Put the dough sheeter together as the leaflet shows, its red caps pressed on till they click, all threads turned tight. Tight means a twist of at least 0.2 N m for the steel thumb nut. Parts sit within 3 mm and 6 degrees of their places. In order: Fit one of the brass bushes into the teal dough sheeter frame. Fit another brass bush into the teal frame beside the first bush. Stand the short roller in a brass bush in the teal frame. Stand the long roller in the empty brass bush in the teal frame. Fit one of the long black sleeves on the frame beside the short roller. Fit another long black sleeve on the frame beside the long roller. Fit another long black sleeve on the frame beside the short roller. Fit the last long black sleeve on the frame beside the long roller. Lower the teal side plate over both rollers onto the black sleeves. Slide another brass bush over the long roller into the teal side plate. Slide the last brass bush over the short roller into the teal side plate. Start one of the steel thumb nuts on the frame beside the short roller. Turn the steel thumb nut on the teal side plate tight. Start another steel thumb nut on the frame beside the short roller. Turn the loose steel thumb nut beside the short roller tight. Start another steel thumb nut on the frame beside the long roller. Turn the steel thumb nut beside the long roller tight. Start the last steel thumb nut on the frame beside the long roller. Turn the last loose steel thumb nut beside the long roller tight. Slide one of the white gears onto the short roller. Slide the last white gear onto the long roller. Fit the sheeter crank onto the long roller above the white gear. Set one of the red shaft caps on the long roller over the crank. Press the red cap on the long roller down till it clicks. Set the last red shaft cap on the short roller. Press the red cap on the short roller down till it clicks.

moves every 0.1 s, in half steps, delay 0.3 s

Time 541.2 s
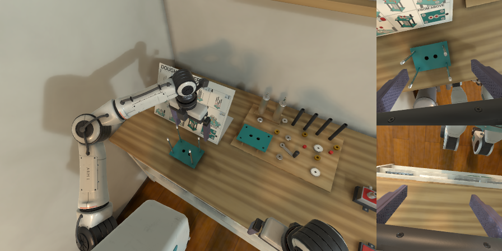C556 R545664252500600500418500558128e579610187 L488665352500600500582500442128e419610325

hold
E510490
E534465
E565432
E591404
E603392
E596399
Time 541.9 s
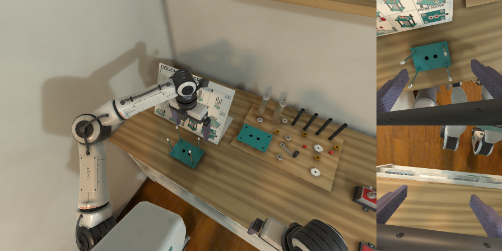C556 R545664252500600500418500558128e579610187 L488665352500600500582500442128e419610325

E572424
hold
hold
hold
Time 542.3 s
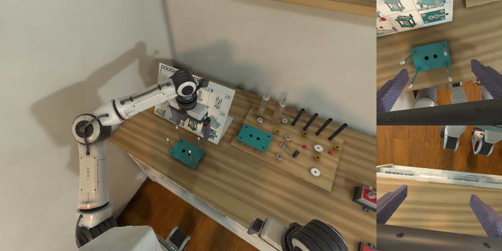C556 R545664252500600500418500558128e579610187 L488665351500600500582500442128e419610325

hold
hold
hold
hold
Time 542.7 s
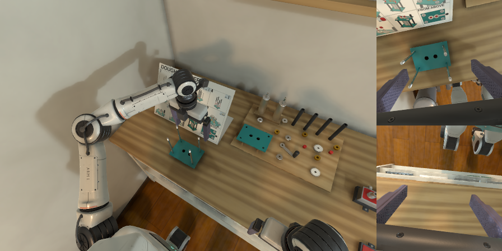C556 R545664252500600500418500558128e579610187 L488665352500600500582500442128e419610325

R500496500 L500496500
R500486500e500486500 L500486500e500486500
R500472500e500470500 L500472500e500470500
R500460500e500460500 L500460500e500460500
R500450500e498456500 L500450500e502458498
R500452500e498458502 L500452500e502458498
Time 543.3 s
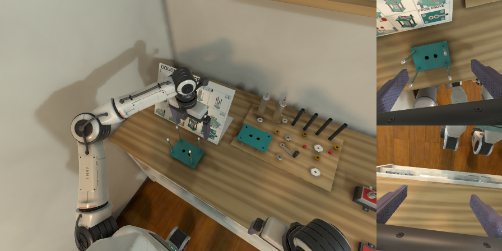C556 R545661253500600500418500558128e579606187 L488661352500600500582500442128e419607325

R498460500e500462500 L500460500e500460500
R500460500e500462500 L500462500e500460500
R500462500e500462500 L500462500e500462500
R500464500e500462500 L500462500e500462500
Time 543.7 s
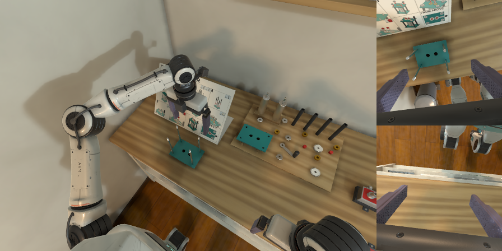C556 R545652252500600500418500558128e579599187 L488652352500600500582500442128e419600324

R500464500e500462500 L500464500e500462502
R500462500e500462500 L500464500e500462502
R500470500e502464500 L500470500e498464502
R500484500e502474498 L500484500e497474504
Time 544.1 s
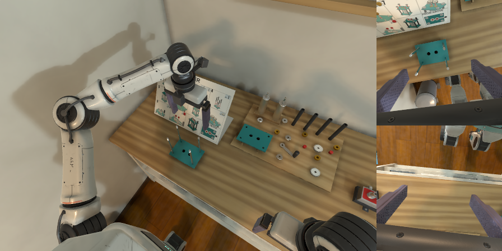C556 R545643252500600500418500558128e579591187 L488643352500600500582500442128e419591324

hold
hold
hold
hold
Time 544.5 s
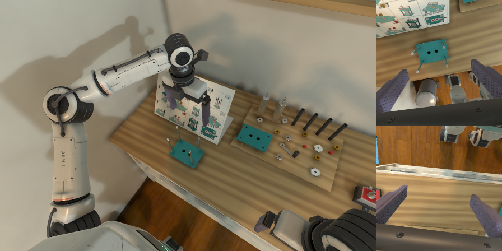C556 R545638252500600500418500558128e579583187 L488638351500600500581500442128e419584325

hold
B500500503
B501500510
B502500520
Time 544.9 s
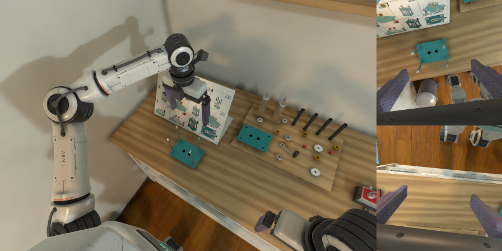C556 R545638252500600500418500558128e579583187 L488638352500600500582500442128e419584325

B503500530
R500500502 L498500502 B504500540
B504500548
B505500556
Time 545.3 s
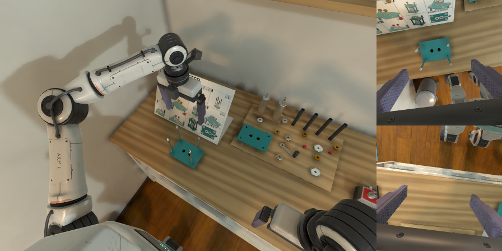C556 R544638257500600500416500554128e581583191 L482638353500600500584500446128e416584324

L498500499 B506501562
R499500502 B506501568
B506500572
B507500575
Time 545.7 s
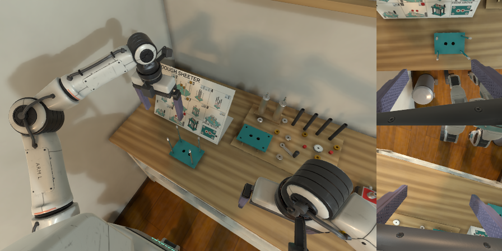C556 R536638274500600500407500538128e584583218 L457638357500600500593500462128e396584315

B507501577
B507501577
L497500500 B507500576
B506500574
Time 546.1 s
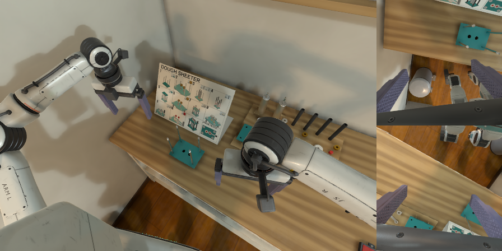C556 R524638290500600500402500518128e583583241 L430638356500600500598500481128e381584305

B506501571
B506501567
B506500561
B505500553
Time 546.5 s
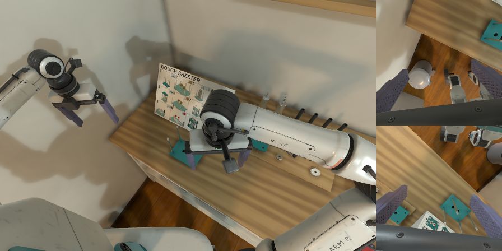C556 R504638307500600500400500492128e572583279 L396638346500600500600500508128e360584282

R502500499 B504500545
B503500537
L503500501 B502500528
R502500499 B502500518
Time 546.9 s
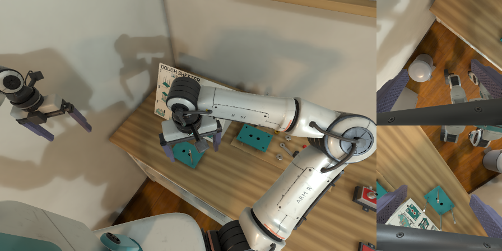C556 R490638315500600500403500477128e563583296 L378638337500600500597500523128e353584269

hold
R503500501
hold
hold
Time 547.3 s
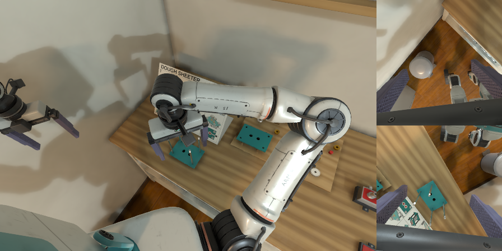C556 R483638318500600500405500469128e556583306 L369638331500600500595500530128e349584260

hold
hold
E491503
E471509
E444517
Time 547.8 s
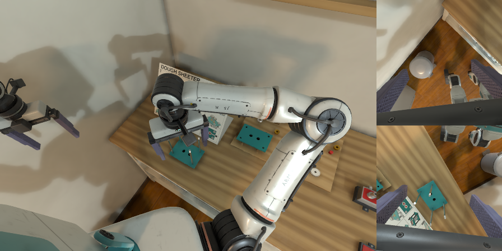C556 R483638318500600500405500470128e556583306 L370638331500600500595500530128e349584260

E416525
E389533
E367540
E350545
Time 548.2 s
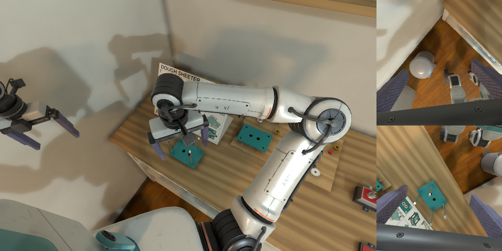C556 R483638318500600500405500470128e556583306 L370638331500600500595500530128e349584260

E339549
E335550
E338549
E347546
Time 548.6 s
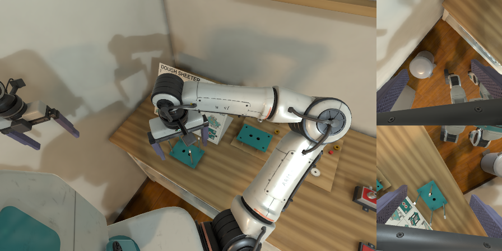C556 R483638318500600500405500470128e556583306 L370638331500600500595500530128e349584260

E363541
E384535
E411527
E441518
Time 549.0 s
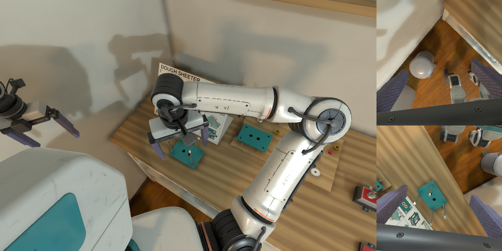C556 R483638318500600500405500470128e556583306 L370638331500600500595500530128e349584260

hold
hold
hold
hold
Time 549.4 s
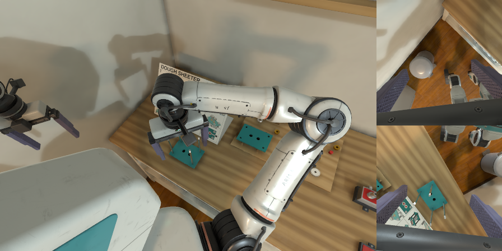C556 R483638318500600500405500470128e556583306 L370638331500600500595500530128e349584260

hold
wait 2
R511504506500500500460
R526506514500502500460
R543512523500504500460
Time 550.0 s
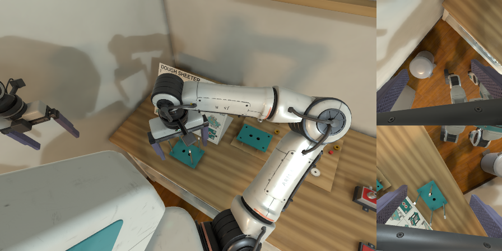C556 R483638318500600500405500470128e556583306 L370638331500600500595500530128e349584260

R557516529500508500460
R572522537500516500460e550542481
R583526545500522500460e553548475
R589528548501524499465e552554476
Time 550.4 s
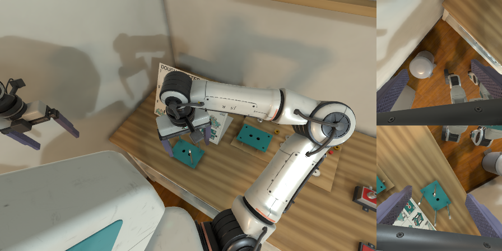C556 R489639321500600500404500471099e561587305 L370638331500600500595500530128e349584260

R590530547501524499500e546556476
R589530546501526499500e539552475
R589532548500526497500
R589534548500526497500
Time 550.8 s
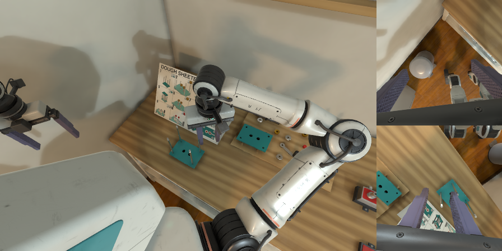C556 R507645330500600500401499486041e573598300 L370638331500600500595500530128e349584260

R587536547501526499500
R587536547501526499500
R587538547501526499500
R587542547501526499500
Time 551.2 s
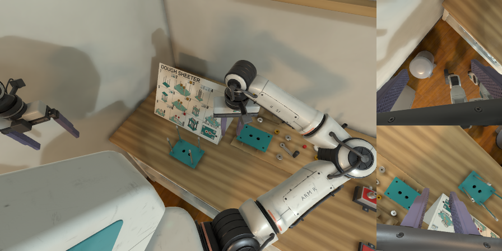C556 R526652340500600499400500505041e581610295 L370638331500600500595500530128e349584260

R585544547501526499500
R583544548501526499500
R583546545501524499500
R582550544501524499500
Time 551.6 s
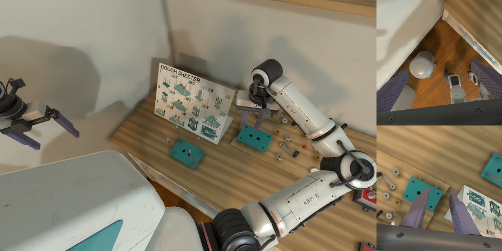C556 R546661350499600499403499525041e584618291 L370638331500600500595500530128e349584260

R580554545503526497500
R578558545503526497500
R573562544501526499500
R568568541501526499500
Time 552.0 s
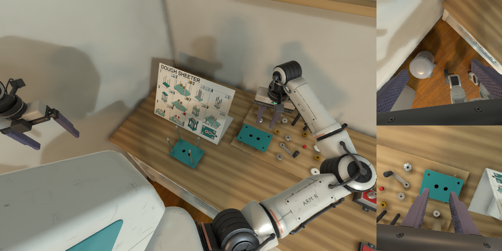C556 R564672360499600499410499543041e585621290 L370638331500600500595500530128e349584260

R564574539503526497500
R557582535503524497500
R546586529501520499500
R529578519501516499500
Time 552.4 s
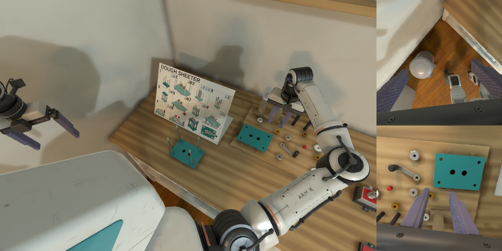C556 R583688370499600499422500563041e582621296 L370638331500600500595500530128e349584260

R515566513504510499500
R505548509
R501530504
R500514503500500500500
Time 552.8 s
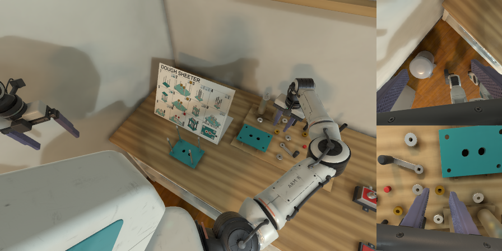C556 R591704374500600499431501573041e578623302 L370638331500600500595500530128e349584260

hold
hold
hold
R497510503
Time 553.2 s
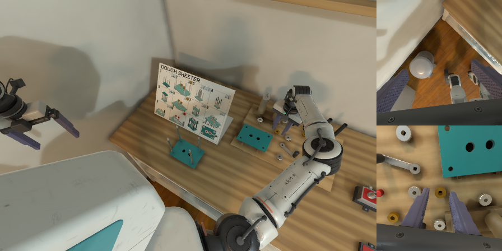C556 R592712375500600500432500574041e577625304 L370638331500600500595500530128e349584260

R496520504
R497520503
R501518501
R501514499
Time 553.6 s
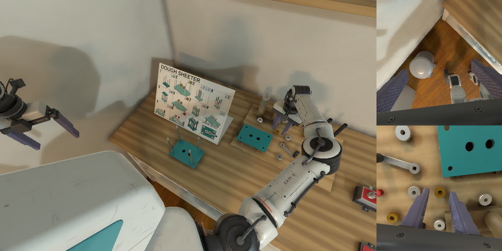C556 R592713375500600500432500574041e576626305 L370638331500600500595500530128e349584260

R500508500
hold
hold
R500500500
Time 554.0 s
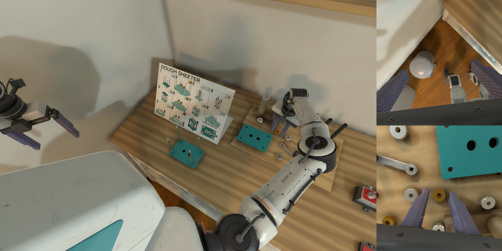C556 R592717376500600500432500574041e576627306 L370638331500600500595500530128e349584260

hold
R500500500500500500460
hold
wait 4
R500498500
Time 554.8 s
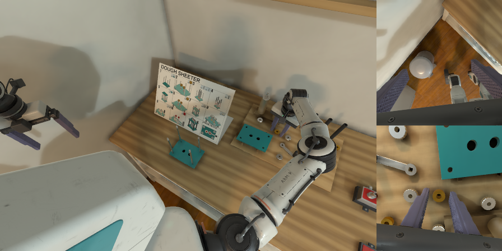C556 R592717376500600500432500574040e576627306 L370638331500600500595500530128e349584260

R500488500
R497472500
R489456497500504500500
R476442495500510500500
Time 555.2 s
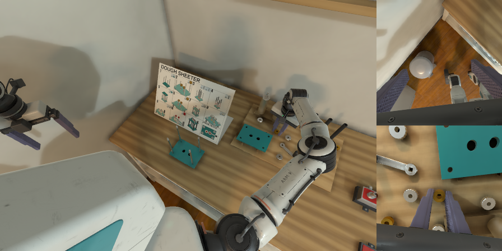C556 R592716376500600500432500574023e576626305 L370638331500600500595500530128e349584260

R454434488500518500500
R435430484500526500500
R424434480499530501500
R419440477499530501500
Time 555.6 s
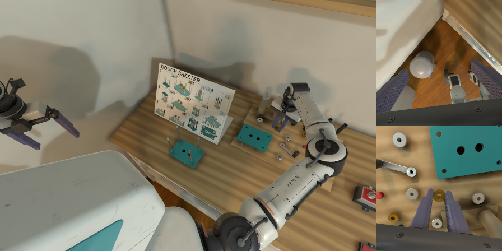C556 R588706375500600500437500577023e578624302 L370638331500600500595500530128e349584260

R416446477499532501500
R413450477499534501500
R409454478499532501500
R406458478499532501500
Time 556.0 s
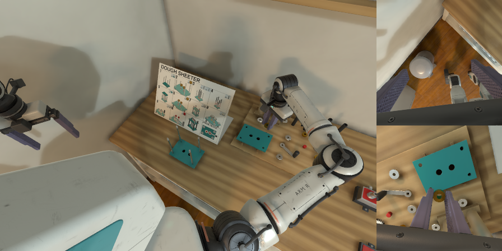C556 R570692370501600501455500590023e582622296 L370638331500600500595500530128e349584260

R405460477499532501500
R406462475499532501500
R406466475500534503500e482474522
R405470477500534503500e476470527
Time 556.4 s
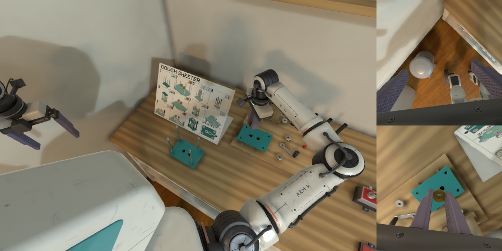C556 R550681365501600500479500598023e582620297 L370638331500600500595500530128e349584260

R402474477499532501500e472472532
R400478475499532501500e468470533
R403482475500532503500e463470534
R403484475500532503500e459470535
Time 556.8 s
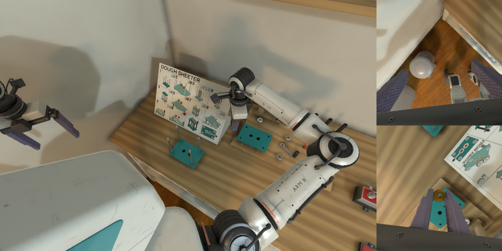C556 R529674360501600500504500600023e578615302 L370638331500600500595500530128e349584260

R400494475499534501500e453472538
R399504474500534500500e446472539
R402518477501532501500e445478538
R412536478500528503500e446488536
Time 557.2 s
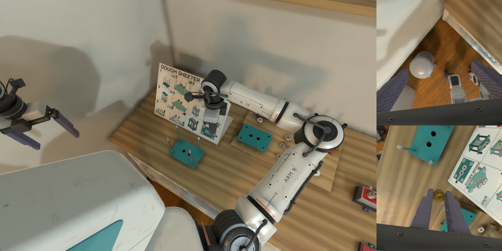C556 R504670353501600500532500595023e566606312 L370638331500600500595500530128e349584260

R437564485500522503500e458506531
R462586492501514501500e474522525
R483598497e485534519
R497600500500502503500e492538515
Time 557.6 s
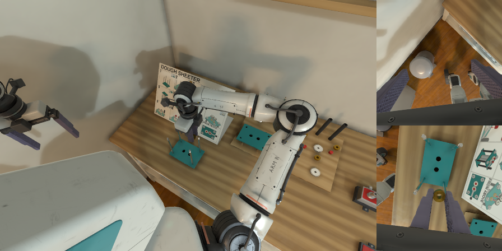C556 R485679349501600500551500586023e554604320 L370638331500600500595500530128e349584260

R501586501
R501566501
R500546500
R500530500
